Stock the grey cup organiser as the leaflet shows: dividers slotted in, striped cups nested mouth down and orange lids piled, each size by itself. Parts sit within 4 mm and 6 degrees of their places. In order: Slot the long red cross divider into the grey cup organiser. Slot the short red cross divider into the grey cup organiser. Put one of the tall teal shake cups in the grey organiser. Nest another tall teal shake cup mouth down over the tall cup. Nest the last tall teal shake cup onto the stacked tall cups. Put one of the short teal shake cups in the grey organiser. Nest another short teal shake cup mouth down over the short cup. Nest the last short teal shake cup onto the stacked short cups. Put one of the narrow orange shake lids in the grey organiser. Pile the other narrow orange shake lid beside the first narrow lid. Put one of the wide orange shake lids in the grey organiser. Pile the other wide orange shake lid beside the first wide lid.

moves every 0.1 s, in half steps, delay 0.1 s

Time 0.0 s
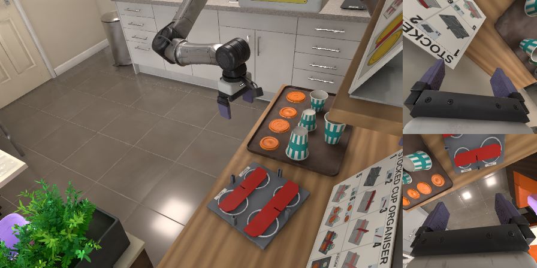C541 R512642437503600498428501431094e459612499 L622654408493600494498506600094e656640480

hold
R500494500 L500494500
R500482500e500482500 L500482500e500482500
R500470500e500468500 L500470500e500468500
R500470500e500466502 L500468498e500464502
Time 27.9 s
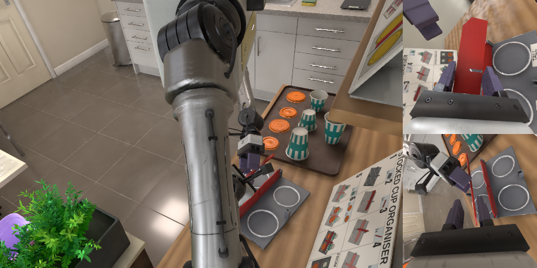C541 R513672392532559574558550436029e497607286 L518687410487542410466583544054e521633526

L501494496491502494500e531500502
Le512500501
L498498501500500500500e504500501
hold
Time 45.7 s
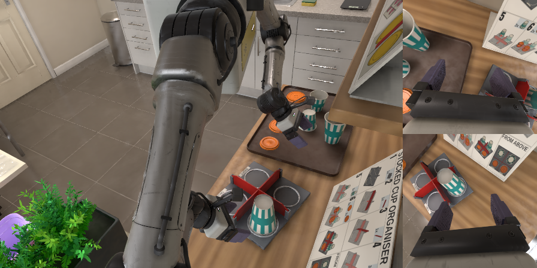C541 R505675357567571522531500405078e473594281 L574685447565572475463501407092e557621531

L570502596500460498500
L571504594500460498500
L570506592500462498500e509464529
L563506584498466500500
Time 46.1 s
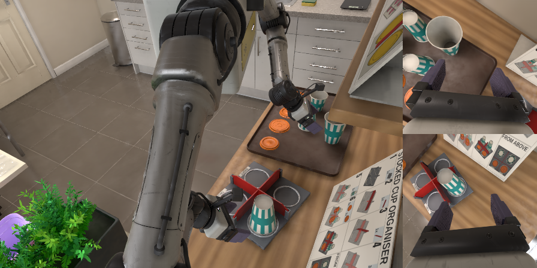C541 R505675357567571522531500405078e473594281 L588686467570571494491500400092e557613540

L548512564500474500500
L527520540500484500500
L513516516
R500500498
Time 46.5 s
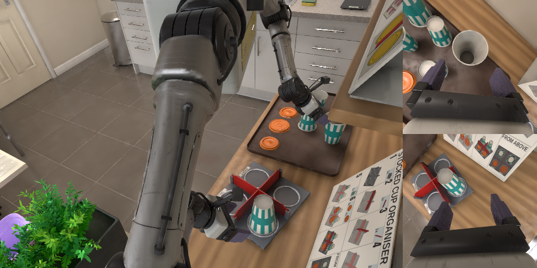C541 R505675357567571522531500405078e473594281 L597689479570571505507500400092e558609543

L500500500
hold
L500502500
L510514501
L521530499
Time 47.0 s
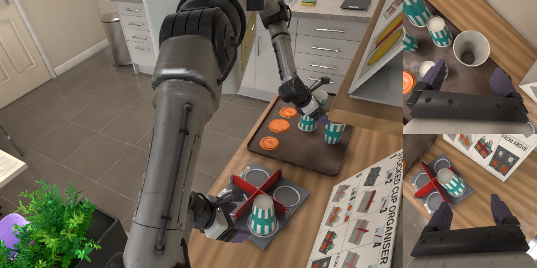C541 R505675356567571522531500405078e473594281 L597689479570571505507500400092e558610542

R500500500 L533544500
L539552502
L539550502
L535542501
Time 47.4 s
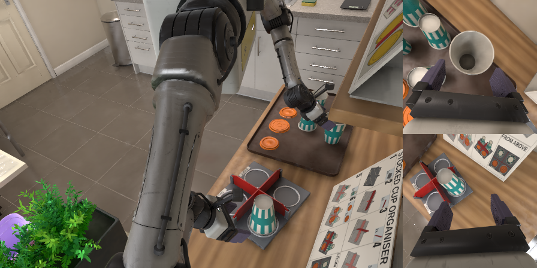C541 R505675356567571522531500405078e473594281 L603697479570571505507500400092e559613539

L529532501
L522524502
L514514502
hold
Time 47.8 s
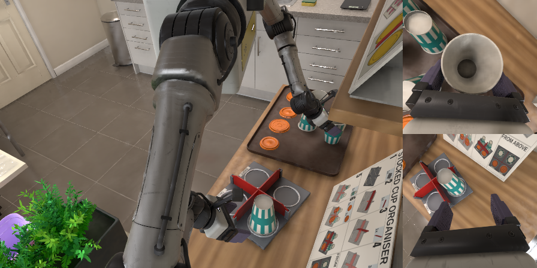C541 R505675356567571522531500405078e473594281 L610705479570571505507500400092e561617534

L500500500
L498500500500500500484
hold
L500500500
hold
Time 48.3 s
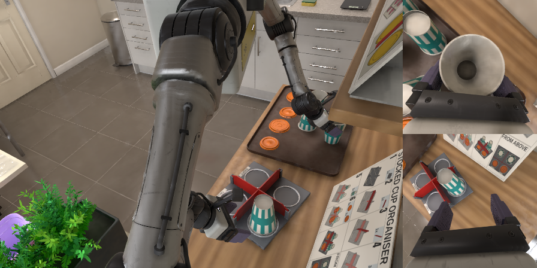C541 R505675356567571522531500405078e473594281 L610706479570571505507500400088e561617534

hold
hold
hold
hold
hold
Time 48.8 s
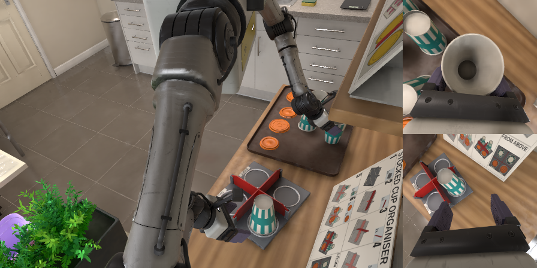C541 R505675356567571522531500405078e473594281 L610705479570571505507500400076e561617534

hold
R506500508508502500500 L496476499
R512500518518504501500 L489452493496500501500
R519498530529508501500 L470444480483502502500
R524498535534510503500 L447450464468506504500
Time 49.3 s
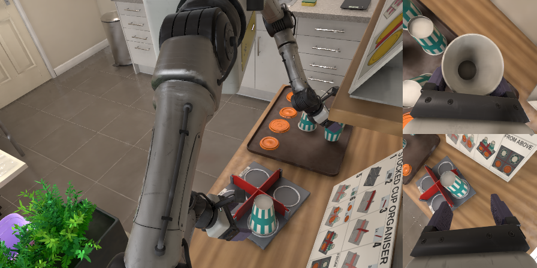C541 R508675360568568528528511405078e474595281 L608698477570571501507495400076e560613538

R524498535538510504500 L431458454461508507500
R526496536541510502500 L430464451459506506500
R527496534541510502500 L432466450459506506500e480488522
R523496533539510502500 L434468452459508506500
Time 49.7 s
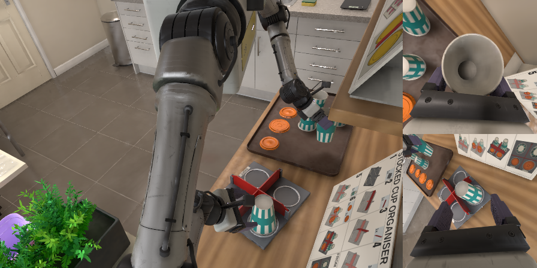C541 R512674366569561539521535409078e475598282 L595691469567572481503471404076e556610543

R523496533539510502500 L435466455461508507500
R523496533539510502500 L435468457461508507500
R523496533539510502500 L435466455459506506500
R523496531539512502500e517526513 L435466455459506506500
